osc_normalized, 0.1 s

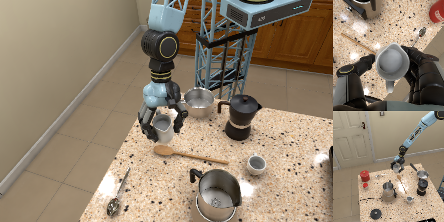R 405 -634 194, 26 -17 -95, -18 -98 12, 68, tips 0 -47 176, 30 33 177, 0 45 178, -30 34 177. Camera 864 -803 786, -64 26 -72, 44 90 -6

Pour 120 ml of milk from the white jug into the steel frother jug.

[0.117, 0.040, 0.054, 0.007, 0.066, 0.062, 0.30, 0.000, 0.000, 0.000, 0.000, 0.000, 0.000, 0.000, 0.000, 0.000, 0.000, 0.000, 0.000]
